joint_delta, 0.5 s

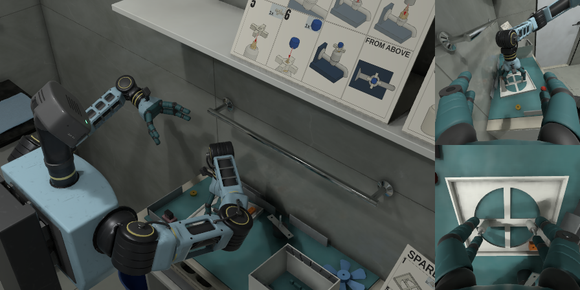R joints 67 12 -74 71 -115 92 -131, 522 -31 50, 0 0 -100, 99 11 0, 90, tips 19 -53 131, 19 53 131, -19 53 131, -19 -53 131. L joints 38 42 -14 81 117 -90 10, 524 203 255, 5 -96 -28, -98 1 -21, 112, tips 19 66 131, 19 -66 131, -19 -66 131, -19 66 131. Torso joints 684. Camera -334 -983 1264, 53 60 -60, 72 -69 -5

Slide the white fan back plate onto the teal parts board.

R480495484481487468493501t500500500i500501500m500501500r500499500
